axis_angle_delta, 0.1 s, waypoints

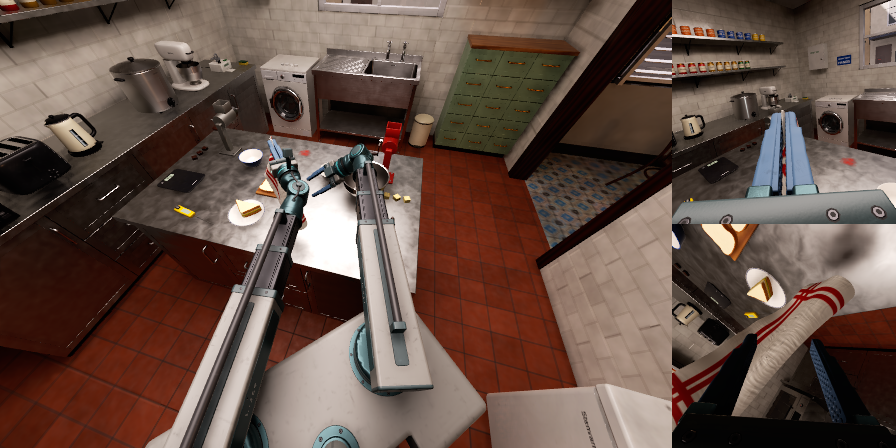R 667 -292 282, 44 63 -64, -87 14 -47, 60. L 733 -190 467, 99 -6 14, -5 -100 -4, 3. Camera 28 -39 891, 54 -31 -78, -49 -87 0

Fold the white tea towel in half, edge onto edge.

right position: -3.3 -3.8 -1.3; rotation: 0.17 0.45 -0.88 25.2
left position: 0.0 -1.0 5.9; rotation: 0.65 -0.73 0.19 21.2; gripper: 0.0
